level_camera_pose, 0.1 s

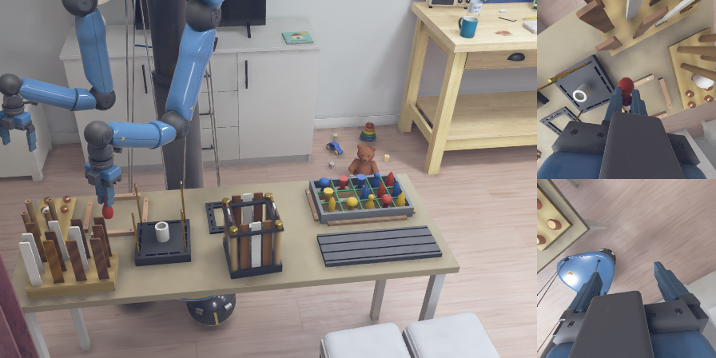R -860 1065 1642, -9 99 -6, -96 -7 28, 94. L -468 1033 1290, -4 100 -6, -88 -1 48, 18. Base. Camera 1226, 1 59 81, 100 -1 0
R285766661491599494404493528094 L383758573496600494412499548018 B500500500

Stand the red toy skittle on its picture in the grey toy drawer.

L396753574491598483411499545000
